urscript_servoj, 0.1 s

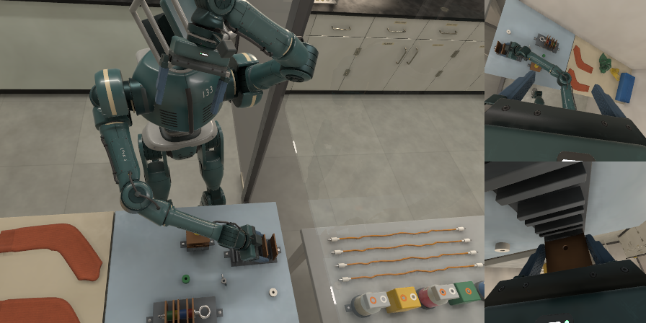R joints 71 0 -100 57 -80 32 150, 521 171 44, 13 66 -74, -98 21 1, 75. L joints 138 9 -64 73 -70 103 78, 342 -48 654, 43 -35 -83, -13 -93 33, 110. Torso joints 477. Base. Camera 805 -149 1153, -49 27 -83, 32 94 12
servoj([1.2331, -0.0087, -1.7480, 1.0018, -1.3951, 0.5642, 2.6101]) # right
rq_move(80) # right
servoj([2.4100, 0.1564, -1.1172, 1.2810, -1.2191, 1.7933, 1.3587]) # left
rq_move(0) # left
set_torso([0.477])
set_base([0.000, 0.000, 0.0000])

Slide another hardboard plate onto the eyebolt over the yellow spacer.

servoj([1.2472, -0.0027, -1.7506, 1.0193, -1.3984, 0.5670, 2.6283]) # right
rq_move(103) # right
set_base([0.000, 0.000, -0.0001])
